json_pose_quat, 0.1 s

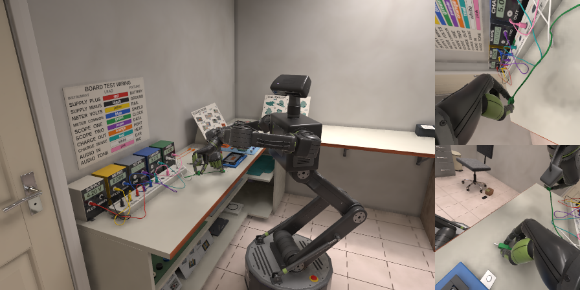R 373 -151 15, -28 11 -95, 29 96 2, 0, tips 15 36 124, 16 59 125, 6 44 66, -10 40 59, -21 40 53. L 520 73 115, 18 68 -72, -98 16 -9, 1, tips 14 -35 124, 16 -58 126, 6 -45 64, -10 -42 57, -22 -41 52. Base. Camera 585 1303 665, -12 -94 -32, -99 14 -2
{"right": {"position": [0.373, -0.151, 0.015], "rotation": [0.147, -0.142, -0.978, -0.033], "gripper": 0.000, "thumb": [0.015, 0.036, 0.124], "index": [0.016, 0.059, 0.125], "middle": [0.006, 0.044, 0.066], "ring": [-0.010, 0.040, 0.059], "little": [-0.021, 0.040, 0.053]}, "left": {"position": [0.520, 0.073, 0.115], "rotation": [0.312, -0.611, 0.696, 0.212], "gripper": 0.001, "thumb": [0.014, -0.035, 0.124], "index": [0.016, -0.058, 0.126], "middle": [0.006, -0.045, 0.064], "ring": [-0.010, -0.042, 0.057], "little": [-0.022, -0.041, 0.052]}, "base": [0.000, 0.000, 0.000]}

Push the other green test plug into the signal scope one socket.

{"right": {"position": [0.372, -0.151, 0.021], "thumb": [0.016, 0.045, 0.121], "index": [0.017, 0.050, 0.122], "middle": [0.006, 0.045, 0.063], "ring": [-0.010, 0.041, 0.057], "little": [-0.021, 0.041, 0.052]}, "left": {"position": [0.519, 0.073, 0.119], "gripper": 0.000, "thumb": [0.015, -0.043, 0.122], "index": [0.018, -0.048, 0.123], "ring": [-0.011, -0.042, 0.057], "little": [-0.022, -0.042, 0.051]}}
